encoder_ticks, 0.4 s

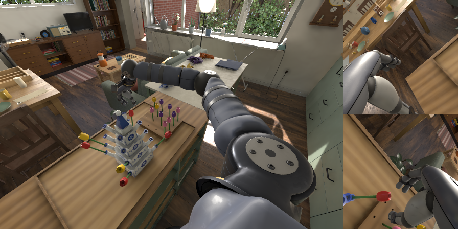R joints 83 47 -81 78 72 -68 11, 657 -300 264, -11 -18 -98, 93 32 -17, 46, tips 15 16 125, 24 77 125, 7 77 125, -10 41 66, -21 39 59. L joints 81 58 -47 109 69 -98 41, 534 295 454, 0 0 -100, -100 0 0, 96, tips 15 12 123, 21 -106 124, 4 -106 125, -13 -107 122, -28 -104 102. Torso joints 825. Base. Head -46 43. Camera 108 -60 702, 51 -52 -68, -72 -70 0
2993,2579,1131,2932,2868,1280,2168,46,15,16,125,24,77,125,7,77,125,-10,41,66,-21,39,59,2974,2709,1508,3290,2837,928,2513,96,15,12,123,21,-106,124,4,-106,125,-13,-107,122,-28,-104,102,825,0,0,2048,1526,2537

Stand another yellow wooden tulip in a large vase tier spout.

2928,2677,1158,2850,2998,1414,1964,46,15,16,125,24,77,125,7,77,125,-10,41,66,-21,39,59,2972,2710,1507,3291,2836,930,2513,96,15,12,123,21,-106,124,4,-106,125,-13,-107,122,-28,-104,102,826,0,0,2048,1528,2537
